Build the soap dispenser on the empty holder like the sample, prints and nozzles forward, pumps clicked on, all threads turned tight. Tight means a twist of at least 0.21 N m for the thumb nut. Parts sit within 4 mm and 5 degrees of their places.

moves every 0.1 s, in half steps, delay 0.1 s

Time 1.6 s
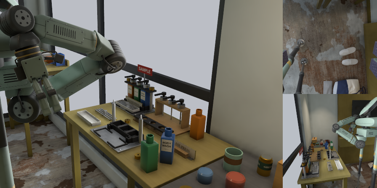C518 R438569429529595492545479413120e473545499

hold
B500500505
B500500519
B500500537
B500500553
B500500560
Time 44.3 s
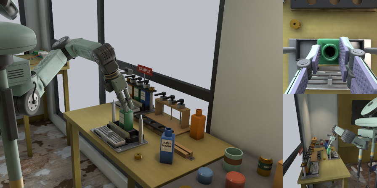C518 R485601525533591524560500420032e410552581

hold
hold
R500484500
R501466498
R504456495
R508458488500504500509
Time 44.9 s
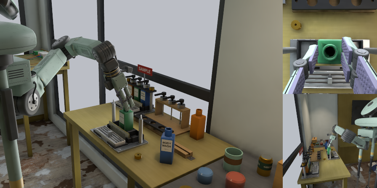C518 R485598525533591524560500420037e410551580

R523464470500512500500e537498486
R538474452500518500500e570520482
R553486434500522500500e584520472
R562492422501526498500e580504460
R564496415501530498500e574496452
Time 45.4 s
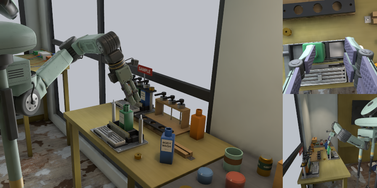C518 R493589515535592520550500414046e422552576

R566498415501530498500e571500451
R565500417501530498500
R565500417499530497500e565510449
R564500416499530497500e574534448
R563504418499530497500e572540447
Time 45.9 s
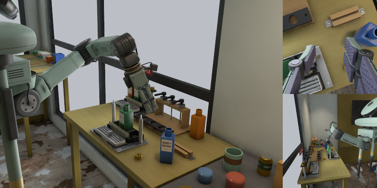C518 R511589493539591511525501403046e441552562

R559512423499526497500e559528447
R551516435501522498500e541516455
R535520455501516498500
R522522474499510497500
R510514491
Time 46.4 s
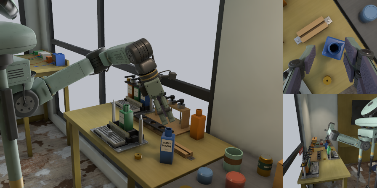C518 R524592475541591502504501400046e455559549

hold
hold
R498514499
R498526499500502500500
R498532499
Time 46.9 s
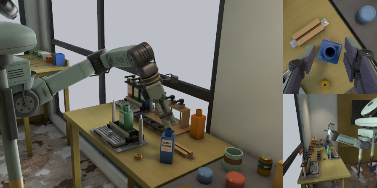C518 R526594474542591501502500400045e456560549

R499530502
R500530500
R500526500
R500516500
hold
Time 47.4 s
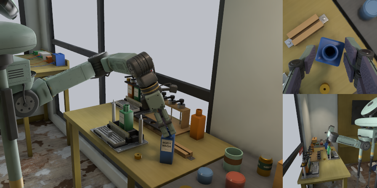C518 R525602474542591501501500400046e456564551

hold
R500500500500500500472
hold
hold
hold
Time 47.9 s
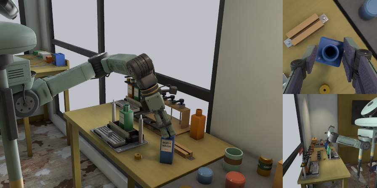C518 R525603474542591501501500400038e456564551

hold
hold
hold
hold
R501498498500500500490
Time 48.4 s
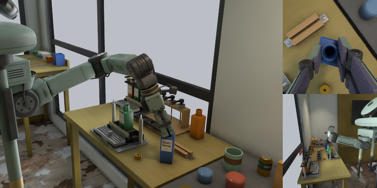C518 R525603474542591501501500400024e456564551

hold
R500500500
hold
hold
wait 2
R498482499
